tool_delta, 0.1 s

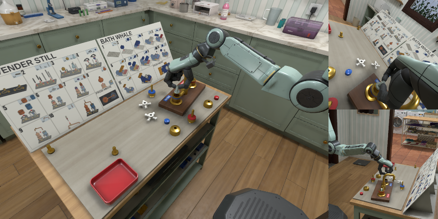R 71 451 677, -4 100 1, -98 -4 20, 1, tips 22 40 128, 25 66 130, 8 54 76, -14 51 68. Base. Camera 561, 2 65 76, 100 -4 0

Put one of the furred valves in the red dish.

R531508486500500495499t501507497i501493496m500499500r500501500 B500500500
